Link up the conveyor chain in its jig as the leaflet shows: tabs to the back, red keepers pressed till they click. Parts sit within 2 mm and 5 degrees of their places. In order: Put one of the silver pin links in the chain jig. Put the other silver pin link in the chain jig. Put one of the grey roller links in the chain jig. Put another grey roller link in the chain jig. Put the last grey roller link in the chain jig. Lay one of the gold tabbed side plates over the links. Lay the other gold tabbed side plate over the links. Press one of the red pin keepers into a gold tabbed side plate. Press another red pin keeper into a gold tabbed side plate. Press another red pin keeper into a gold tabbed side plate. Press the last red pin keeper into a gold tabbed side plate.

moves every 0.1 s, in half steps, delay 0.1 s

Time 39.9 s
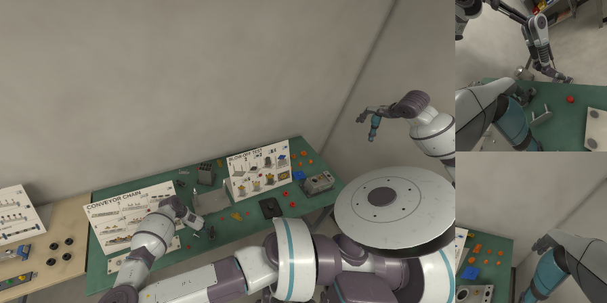C546 R676665448500600499507501600119t521486652i530630654m506630655e750671361 L461774371497597526405489531085t521514652i522370653m509446592e429678268

L502460499501482506500t500488501i500515501
L503466498502474508500t500488500i500512500e513498463
L504476500503468510500t500489500i500510500e514500460
L503482501503464510500t500489500e514498464
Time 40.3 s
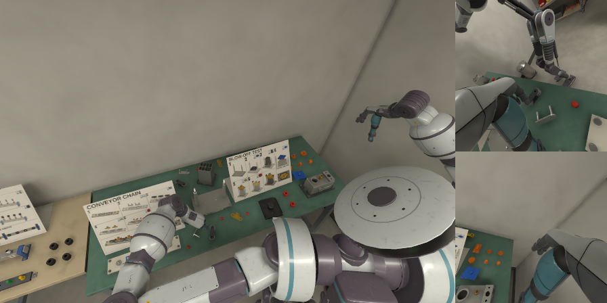C546 R676665448500600499507501600119t521486652i530630654m506630655e750671360 L461766371489596525403485517062t522499653i522388654m509446592e432677260

L503490501505462509500i500506500
L503494498507462508500t500494500
L503494501510464506500t500497500i500504500
L502496499509464504500t500491500i500510500m500500498e518498462
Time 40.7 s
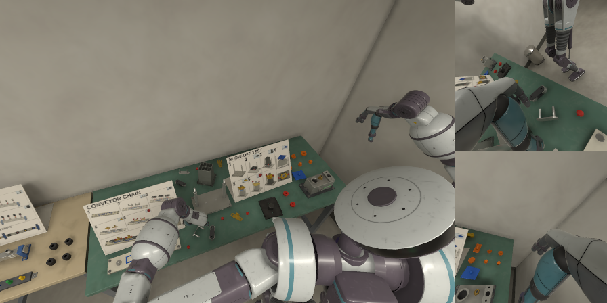C546 R676665448500600499507501600119t521486652i530630654m506630655e750671360 L461764371478595524402479494050t522491653i522395654m509446592e434675255

L503498498510464501500t500499500i500501500m500500501
L503500498510462501500i500498500m500500501
L503502496512462500500e522502465
L503502496511464499500
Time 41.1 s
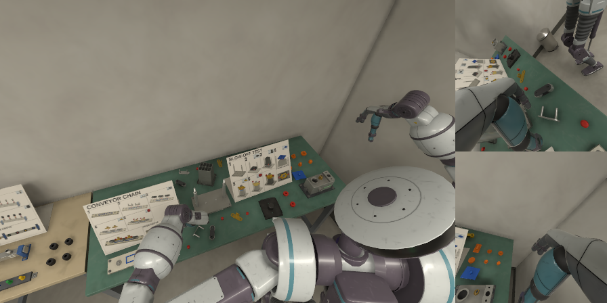C546 R676665448500600499507501600119t521486652i530630654m506630655e750671360 L461764371469592522409478464046t522488653i522397654m509446593e438674247

L502502496511464499500
L503502496512464498500e523514464
L503504496512464498500
L502504496511464496500
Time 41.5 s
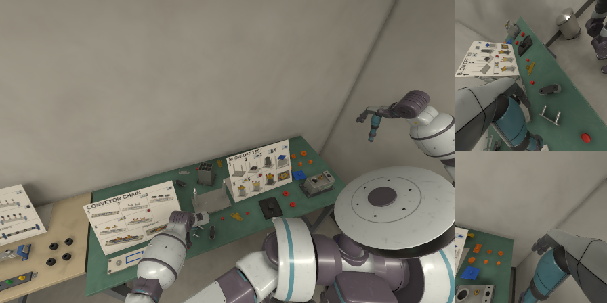C546 R676665448500600499507501600119t521486652i530630654m506630655e750671361 L461764370464591521421483441047t522488653i522396654m509446593e442677240

L504504495512464493500e528536461
L504504495512464493500
L504504495512464493500
L504504495510466494500e531546469
